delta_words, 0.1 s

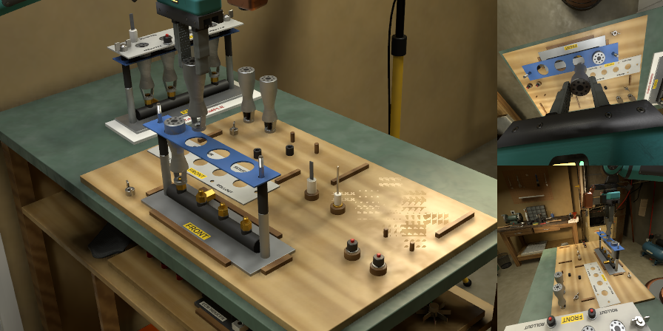R -109 455 1165, 0 100 0, -64 0 76, 35. Camera 1608, -2 48 87, 100 5 0

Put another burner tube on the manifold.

R left 5 down 9 near 8 tipaway 0 close 9
